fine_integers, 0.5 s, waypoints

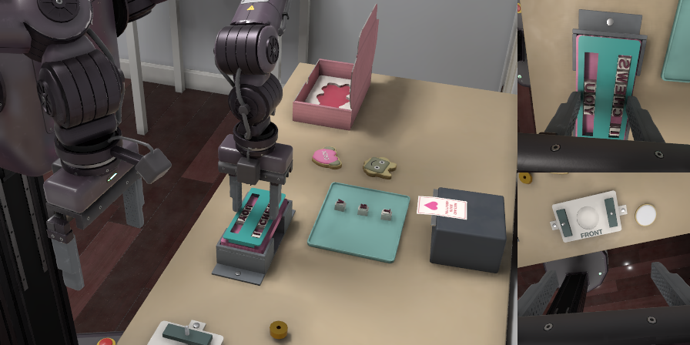R 363 -255 251, 0 0 -100, 0 -100 0, 110. L 389 94 74, 0 0 -100, 99 11 0, 54. Base. Camera 796 -746 795, -35 74 -57, 90 43 0
36350,-25530,25109,-31410,14,34,11000,38940,9405,7374,-20893,-23449,50,5364,0,0,0

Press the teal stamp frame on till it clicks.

36293,-25524,25132,-31417,14,18,11000,38916,9419,6170,-20897,-23457,50,5364,0,-5,1
